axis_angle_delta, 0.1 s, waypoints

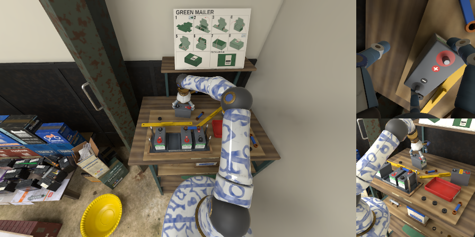R 696 81 948, 34 -7 -94, -92 17 -35, 115, tips 0 -58 147, 59 32 145, -62 33 144. Base. Camera 20 149 1549, 67 -3 -74, -4 -100 0

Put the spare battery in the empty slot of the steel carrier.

position: -0.2 -0.2 0.2; rotation: 0.36 0.02 -0.93 0.7; gripper: 9.9; thumb: 0.0 0.0 0.0; index: -3.6 -0.3 -0.1; middle: 4.4 -0.7 -0.1
base: 0.0 0.0 0.0
